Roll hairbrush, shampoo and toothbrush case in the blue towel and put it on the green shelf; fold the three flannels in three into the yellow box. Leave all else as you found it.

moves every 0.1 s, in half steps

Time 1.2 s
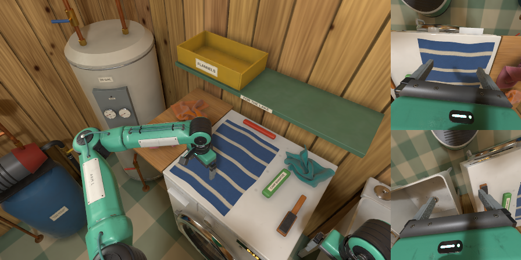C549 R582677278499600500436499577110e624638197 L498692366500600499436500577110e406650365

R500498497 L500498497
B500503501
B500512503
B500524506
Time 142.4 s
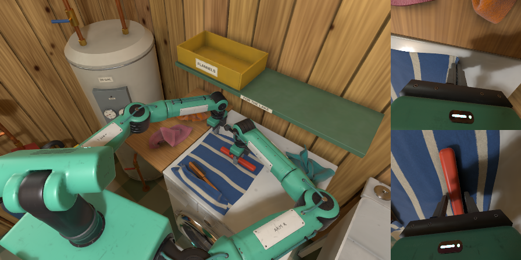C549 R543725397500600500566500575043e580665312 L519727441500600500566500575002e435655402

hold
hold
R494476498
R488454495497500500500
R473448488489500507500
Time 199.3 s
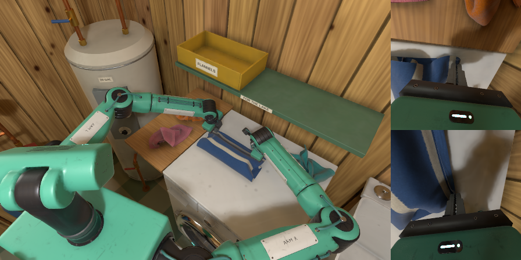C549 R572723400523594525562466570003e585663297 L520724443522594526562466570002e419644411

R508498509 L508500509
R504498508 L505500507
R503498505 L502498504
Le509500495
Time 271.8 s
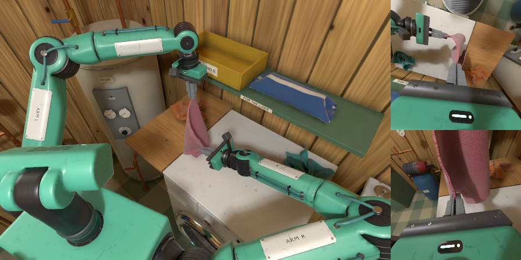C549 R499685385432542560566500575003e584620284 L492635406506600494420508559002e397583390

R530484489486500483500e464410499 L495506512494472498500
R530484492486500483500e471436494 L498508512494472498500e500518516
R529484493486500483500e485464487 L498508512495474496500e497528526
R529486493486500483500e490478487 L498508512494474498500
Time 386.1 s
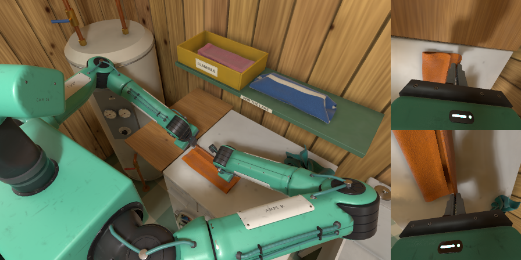C549 R534711370529591528560459569004e570615293 L490713410527591531561459568003e401625436

R472508471512500486500 L473510473513500487500
R473510473512498486500 L472510474515500489500
R475516474512498486500 L473514473512500489500
R476518475512500489500 L476518475510500491500
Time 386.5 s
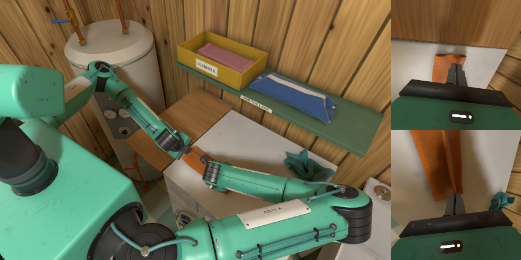C549 R529714364538585536555448565003e570621293 L484716404535585539557448564003e399630436

R477522478510500491500 L477522478510500491500
R478524479508500491500 L481526479510500491500
R483520483506500492500 L486520486508500494500
R491514490 L489514491504500495500
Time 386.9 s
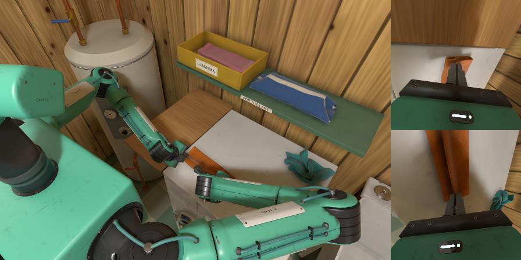C549 R525719360543581541552441562003e569629294 L481720400539580545554440560003e399636435

R497506495503500497500 L494506495
hold
hold
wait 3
R500498500
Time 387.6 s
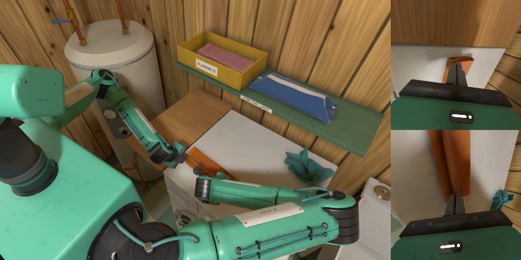C549 R525720360543580542552440561003e569630294 L481721400540580545553440560003e399637435

L500500500
hold
hold
hold
R497498497500500500510 L496496499500500500510
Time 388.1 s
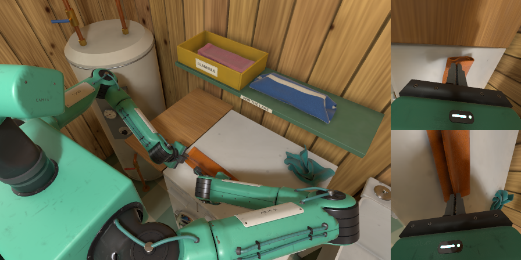C549 R525720360543580542552440561003e569630294 L481721400540580545553440560003e399638435

R495498496500500500515 L494494498500500500515
R495496496 L495494496
R495496496500500500506 L495494496500500500506
R495496496 L495494496
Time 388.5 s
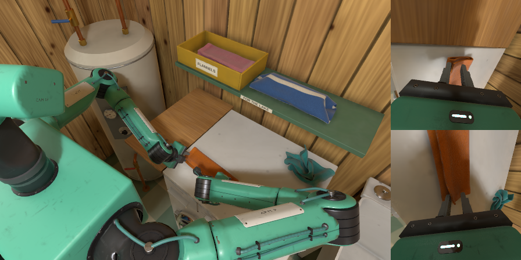C549 R525719359543580542552440561025e569630294 L480721399540580545553440560024e399637435

R495496496 L495496496
hold
hold
hold
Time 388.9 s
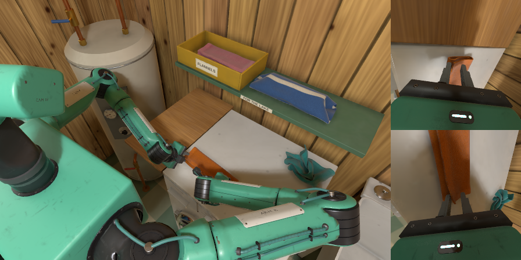C549 R525719359543580542552440561024e569630294 L480720399540580545553440560024e399637435

R491490490493500505500e503480503 L489492491495498503500
R485484480485498511500e506470492 L482484485487494510500
R487480479482492516500 L480480486483492512500
R493480481480488515500e510472466 L481480489478488511500e488478508
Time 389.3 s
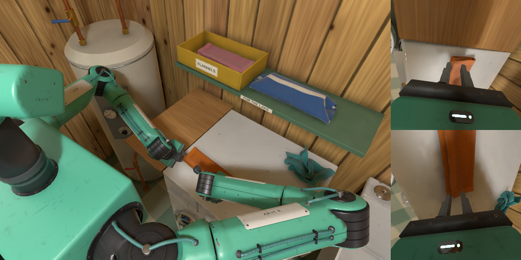C549 R523716356534588534554452569024e570625292 L477717396532587538554450568024e398635436

R496478489483482512500e509482461 L488480495476482506500
R501480496485474508500 L493482502476476504500
R504482501486472507500 L498482506477474502500
R504484501486472507504e504478477 L498482506479474501504
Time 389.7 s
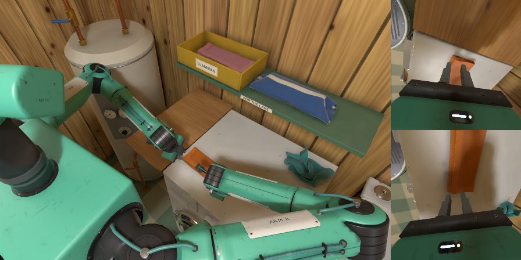C549 R523712355522593529542464583024e572619285 L476713397524593527541465584027e394632437

R506484502486470507500e505482475 L498484509477472499500
R506484502486470507500 L499486507477472499500
R506486502486472507500e502486486 L501488506479474501500
R506490505486472507500e502498486 L501490508479474501500
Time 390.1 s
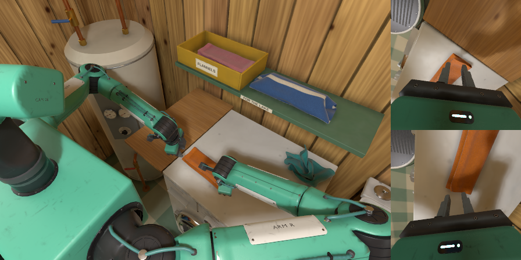C549 R525709356511597523524475594028e572616280 L476711399520597515522480596028e389633438

R505496504489470507500e498496496 L502494507479472501500
R505496504491470505500 L503496505480472502500
R505496507495468503500 L505498507482472500500
R505498509497468503504 L506500508484470500504
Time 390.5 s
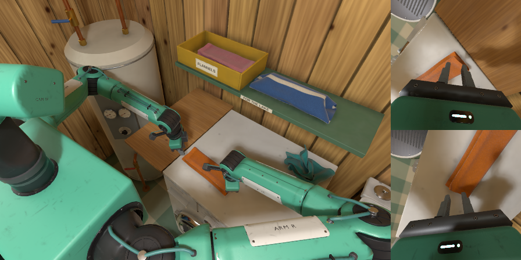C549 R527709357503598519501480598029e572614279 L478710401517598505500495600028e387636438

R507502511500468503500 L506500508486468501500
R507502511500466503500 L509500510486468501500
R508502512500466503500 L509504510484470500500
R507504514500468503500 L511504509486470498500
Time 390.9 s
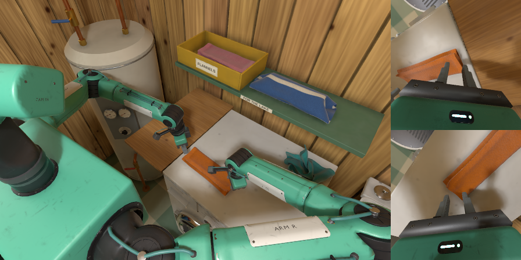C549 R528710360496598519480480596032e572613279 L480711403516599498479505598032e386639438

R505506512500468503500 L511504509487470500500
R504506511500466503500e498496512 L511504509486468501500e503510497
R504506508502466501500e500496513 L508506506486468501500e501510498
R504506508503468503504e498500512 L506506505486470501504e497514497
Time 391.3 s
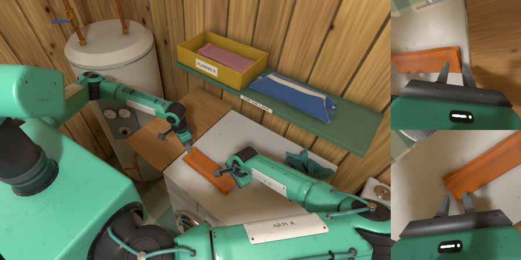C549 R530711362489598518457479588032e572612280 L482712405516598492457515589032e386642437

R501508506502468504500 L505508504484470500500e495518496
R498510506502468501500 L503510500487468500500
R495516503503466500500 L503516497489468501500
R496518502506468499500 L503520497489470501500
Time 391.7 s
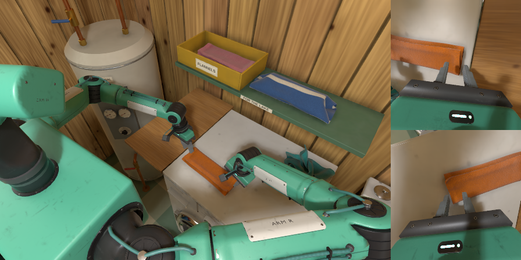C549 R530715364483597517435476572032e572614282 L484716405518597485435523572036e385646436

R496518499507476501500 L500518497490476502500
R496512499504484501500 L498512499494484501500
L498506496497492500500
R497500500500498500500
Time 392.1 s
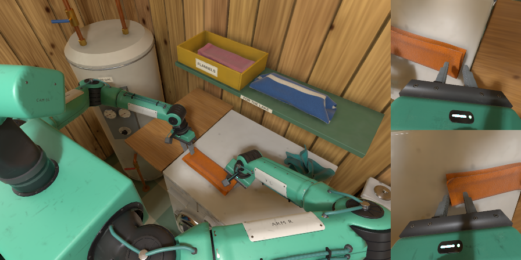C549 R530717364481597517428474564036e572616282 L484718404519597483427525564036e384649435

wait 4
L497498500
hold
R497504497 L500504500
R497510497 L500510500
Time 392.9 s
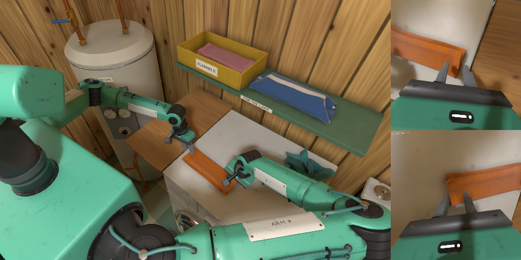C549 R530718364481597517428474564036e572616282 L484719405519597483427525564036e384649435

R497516497 L498516499
R497518497e499518504 L498520499
R497520497e499528502 L500522500500502497500
R497520497e499528502 L499522502
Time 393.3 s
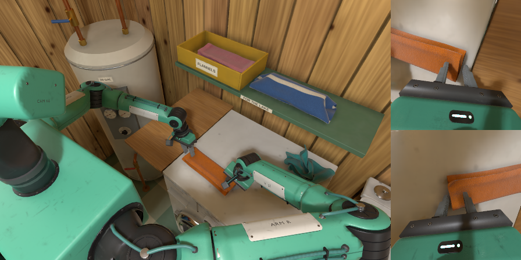C549 R529722363481597517428474564036e572620282 L485723405520597483428526564036e384651434

R497516497 L499516502500500500500
R497510497 L498510499
hold
R498504499500498500500
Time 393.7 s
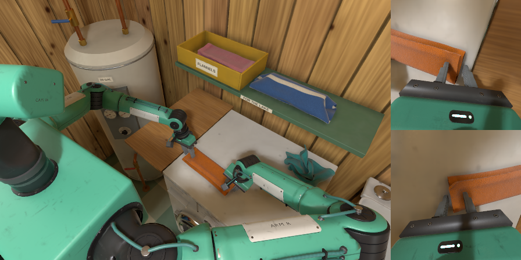C549 R529724363481597517428474564036e572622282 L485726405520597483428526564036e385652434

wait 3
R498502499 L498502499
hold
hold
R498502499500500500496 L498502499500500500496
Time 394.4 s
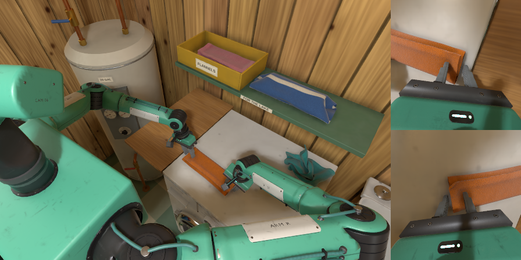C549 R529724363481597517428474564036e572622283 L485726405519597483428526564033e385652434

R497502500 L500504497
R494502501500500500496 L501502498500500500496
R494502501500500500496 L503502497
R493500502 L503502497500500497496
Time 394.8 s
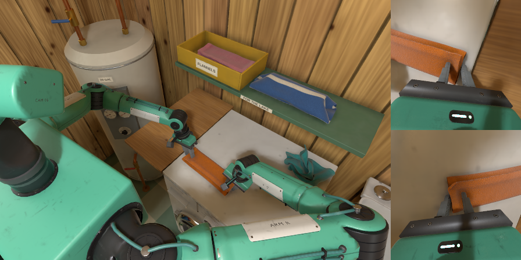C549 R529724364481597517428474564029e572622283 L485726404519597483428526564024e385653434

R495500503500500500496 L504502495
R495502503 L501500496500500500496
R494500501500500500496 L502502494
R494500501 L504502495500500500496
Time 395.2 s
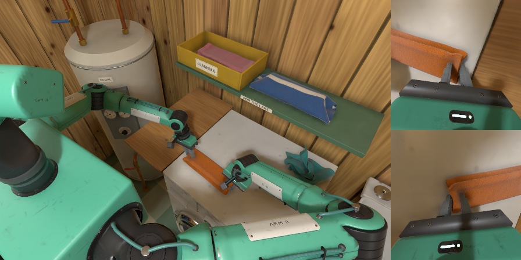C549 R528724364481597517428474564021e572622284 L486726404520597483428526564018e386653433

R495502503500500500496
R495502503 L501502496500500500496
R493502502500500500496 L501502496
R493500502 L501502496500500500496
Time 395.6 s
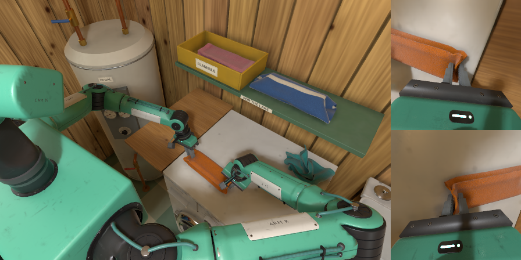C549 R527724365480596518428474564014e572622284 L487726403520596483428526564011e387653433

R497500500498498499496 L501502496
R497502500 L500504497500500500497
R497502500500500500497
L497504500502500501497
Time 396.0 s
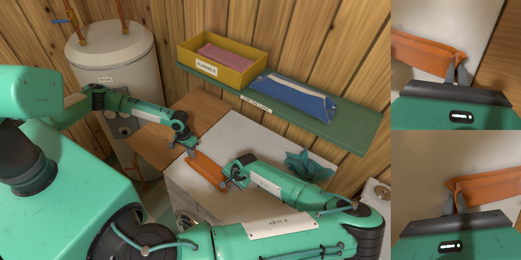C549 R527724365480597517428474564009e572622285 L487726403520596482428527564007e387653433

hold
hold
R498484499498500499497 L496486499
R499464502 L496468499
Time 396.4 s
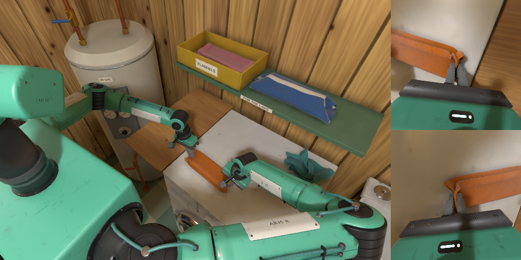C549 R527722365481597517428474564007e572622284 L487724403519597483428526564006e387653433

R499446504 L496448502500498500500
R498432506 L494432501
R496428505501500498500 L493426499
R496428507e500466497 L493428502e500458513
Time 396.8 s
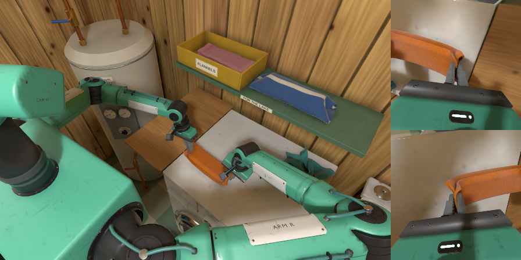C549 R527708366481597517428474564007e572616281 L486710403520597483427526564006e386647435

R495430512501500498500 L492430506502500501500e498460512
R493432515500500497500 L492430509503500500500e494464511
R489432517501500496500 L490432512504500498500
R485432518 L486432517
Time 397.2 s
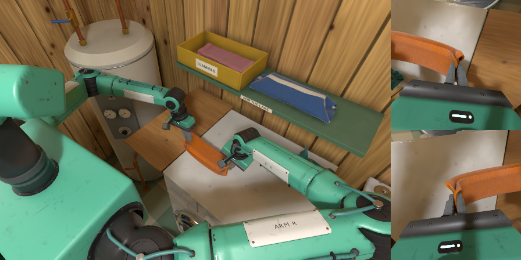C549 R526693370484597518427476564007e572609281 L485695406520597485428525564006e384638438

R483434520503502497500 L483432520503500500500
R485434521503502497500 L485434521504500498500
R484436523501500496500e492468525 L484436523504498498500
R481436526501500496500e490464531 L483436527
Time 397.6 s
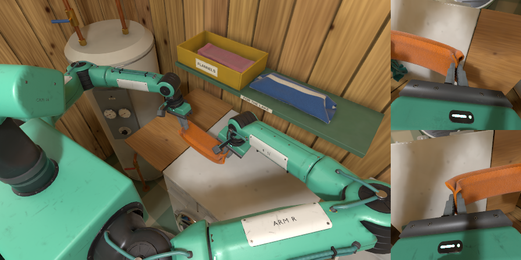C549 R523679375486597519427477564007e571602284 L482680411521597488427524564006e380631440

R480436527503500497500e490468528 L483438527503500500500
R483438527503500497500e491472524 L483438527504500498500
R484438526e488470527 L483436527504500498500
R483436527503500497500 L484436528504500498500
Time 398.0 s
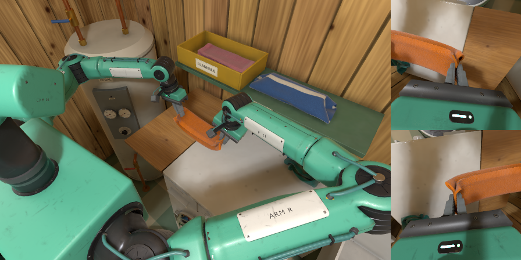C549 R519667380488597520426477564007e568595289 L479669417522597490428523565006e376624441

R484436528502500494500 L484436528504500498500
R484436528502502494500 L485438527507500498500
R487436531504502493500 L487438528507498498500e490466502
R487438531504500493500 L487438531507498498500e487464500
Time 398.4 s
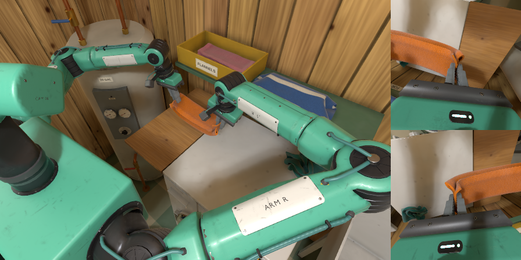C549 R516651388493597523426480564007e565587295 L475653424524597495427521565006e372617441

R487440531504500493500 L487438531507500498500
R487440531502502494500 L487440531507500498500
R489438535502502494500 L489438535507498498500
R491442536504500493500e476468532 L491442536507498498500
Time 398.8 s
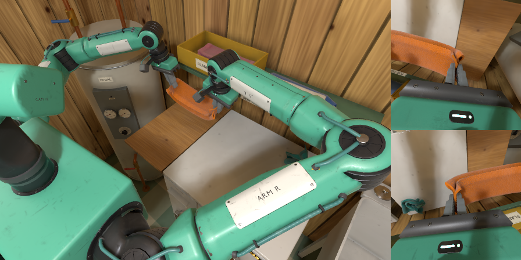C549 R514640395497597524426482564007e561581301 L473642431525597499427519566006e370610441

R492442538504500493500e473468532 L492442538507498498500
R492442538504500493500e473472532 L492442538510500498500
R494444542505500491500e473474535 L495442540510500498500
R499446546505502491500e472476537 L498444543510498498500
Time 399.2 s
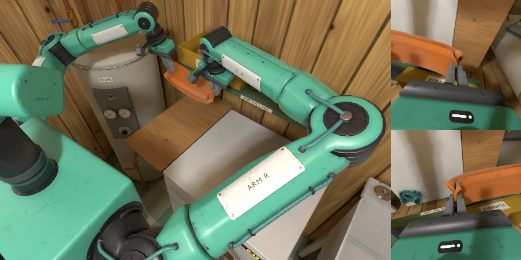C549 R512626405504596527425485564007e555573308 L472628441527596506427516567006e369604441

R502448548505502491500e471480538 L503450547510498498500
R506452549505502491500e468482538 L507452550510498498500
R511456553505502491500e467484540 L511456553510498498500
R515460554503500490500 L513458553511500496500
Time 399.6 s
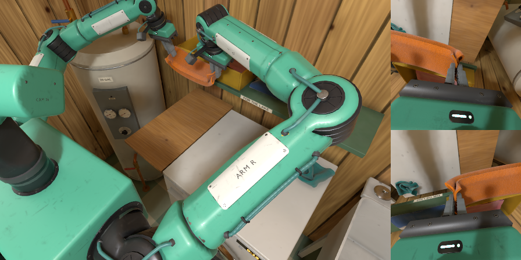C549 R514617416509595530425487565007e548569315 L473619452528595512427513567006e371599440

R519462555503500490500 L519462555511500496500
R524466556506502489500 L522466558511498496500
R529474556506502489500 L529474556510498498500e536480494
R535482555505500488500 L536482553511498499500
